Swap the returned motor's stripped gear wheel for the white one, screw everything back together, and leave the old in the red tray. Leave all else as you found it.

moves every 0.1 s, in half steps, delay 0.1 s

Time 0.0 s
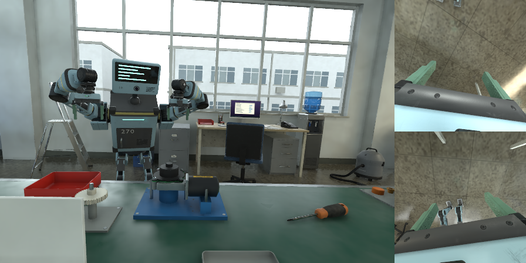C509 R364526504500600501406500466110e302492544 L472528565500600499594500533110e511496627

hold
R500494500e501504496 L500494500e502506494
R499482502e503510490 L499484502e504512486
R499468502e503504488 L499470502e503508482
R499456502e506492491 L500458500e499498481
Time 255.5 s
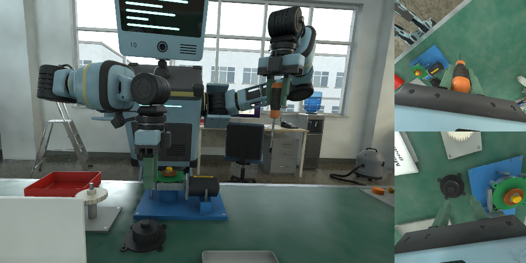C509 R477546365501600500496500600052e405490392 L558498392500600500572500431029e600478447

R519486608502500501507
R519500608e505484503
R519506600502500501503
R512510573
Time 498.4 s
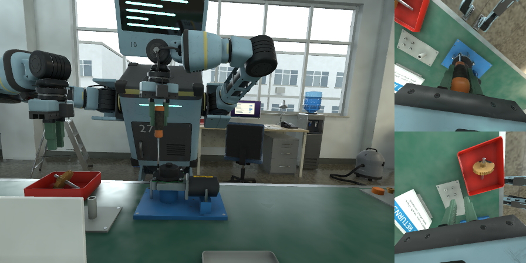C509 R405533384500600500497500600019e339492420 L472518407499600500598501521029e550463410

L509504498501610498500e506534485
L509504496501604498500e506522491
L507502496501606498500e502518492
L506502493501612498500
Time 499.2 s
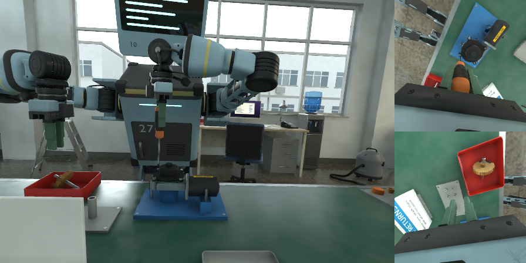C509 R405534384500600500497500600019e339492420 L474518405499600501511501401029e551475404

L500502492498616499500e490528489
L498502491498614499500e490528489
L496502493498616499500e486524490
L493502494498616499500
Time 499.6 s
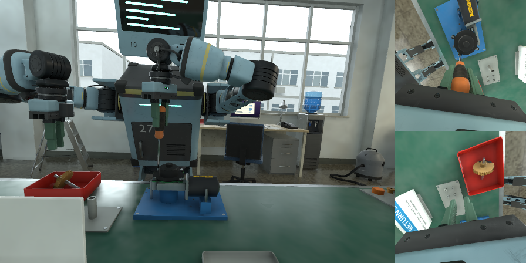C509 R405533384500600500497500600019e339492420 L473518404499600501431500427029e549482402

L493502496498614499500
L494502498499616502500e487520493
L494502498499616502500
L494502500499614502500
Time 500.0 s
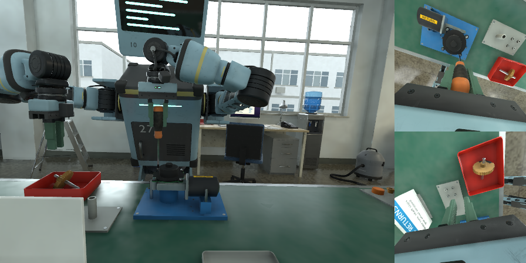C509 R405533383500600500497500600019e339492419 L472518403500600501400500494029e546485401

L493504502500616500500
L495502505500614500500
L497498503500554500500
L501490498500476500500
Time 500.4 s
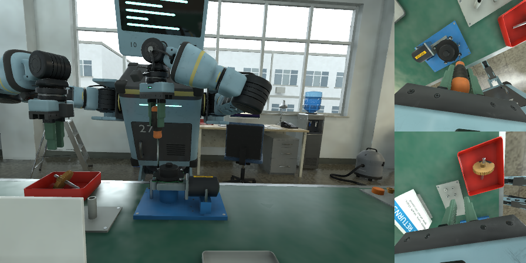C509 R405534383500600500497500600019e339492420 L471518404500600500426500567029e542491399

L505486497500420500500
L505488497500394500500
L507492498498386499500
L507492498498382499500
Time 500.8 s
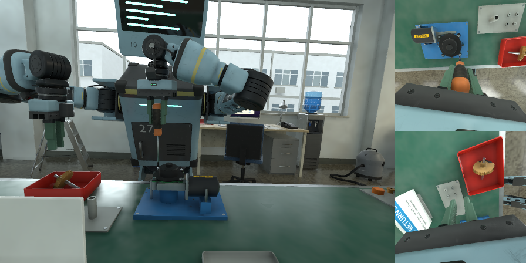C509 R406534384500600500497500600019e339492420 L472516403500600500401500514029e544488400

L508494500500382500500
L506494502500384500500e518468511
L505494503501382498500
L505492505501382498500
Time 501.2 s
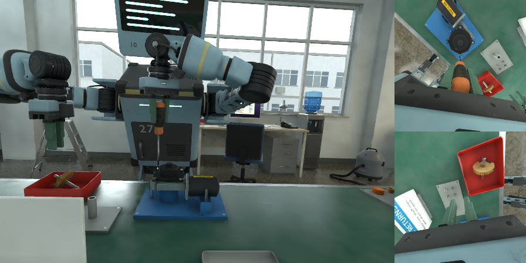C509 R405534383500600500497500600019e339492419 L474514403500600500435500424029e548480402

L505492505498382499500
L504492507498382499500e512460516
L502494507500382500500e508458517
L500498508500382500500
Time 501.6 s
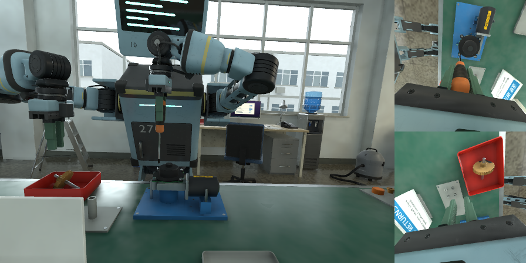C509 R406533383500600500497500600019e339492420 L474513405500600500518500402029e550473405

L498500508500384500500
L497500505500382500500e502462517
L497498505500382500500
L495498505500382500500
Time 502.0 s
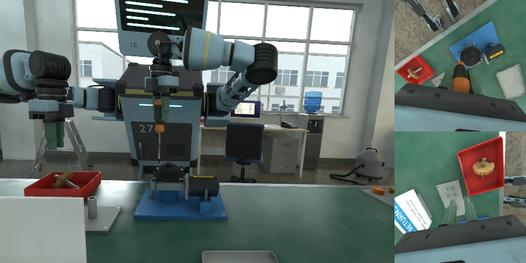C509 R405534383500600500497500600019e339492420 L474513406500600500588500452029e551465409

L493500502500384500500e495464517
L494500500500382500500
L494498500500382500500
L492498500500384500500e489458524
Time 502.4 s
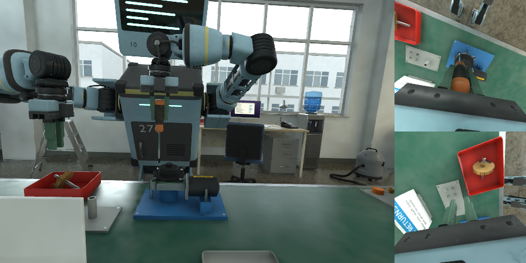C509 R405534383500600500497500600019e339492420 L472513407500600501593500537029e550457412

L494498498498412499500e491468518
L498498499498452499500
L501500498500482500500e501504498
hold
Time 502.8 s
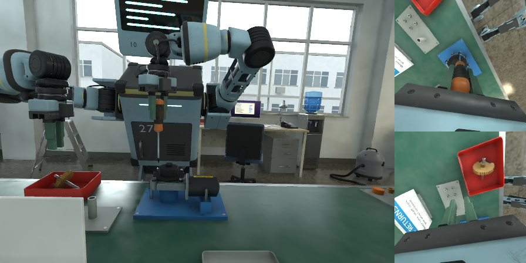C509 R405534384500600500497500600019e339492420 L472513407500600500568500573029e548454415

L500500500500498500500
hold
hold
L498510499
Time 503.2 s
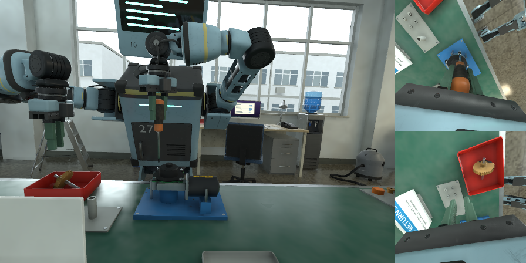C509 R405533384500600500497500600019e339492419 L472513407500600500567500574029e548454415

L498518499500502500500
L498518499
L500514500
L500514500
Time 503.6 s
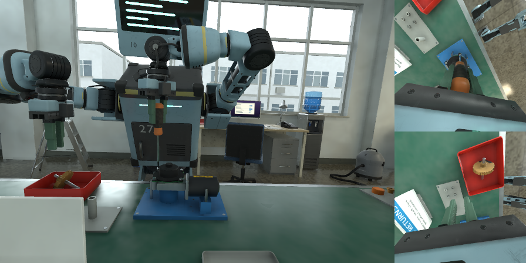C509 R405534383500600500497500600019e339492419 L471516407500600500568500573029e548455414

L500512500
L500508500
hold
hold
L504502501500548500500
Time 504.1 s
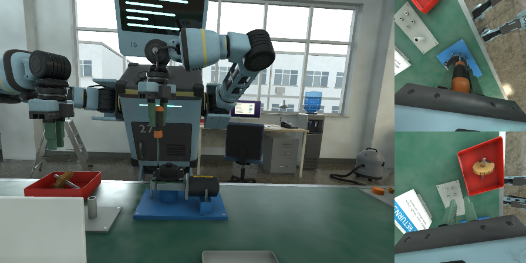C509 R405534384500600500497500600019e339492419 L471518407500600500568500573029e548456413

L506502502502598501500
L508502500502618501500e510540480
L508502500500620500500e508534484
L509504498500618500500e506534485
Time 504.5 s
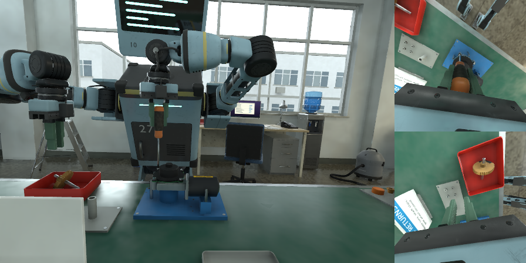C509 R405534383500600500497500600019e339492420 L472518407499600500597501524029e550462410

L507504496501616498500e502536484
L506504493501618498500
L506504493500620500500
L506504493500618500500e499532487
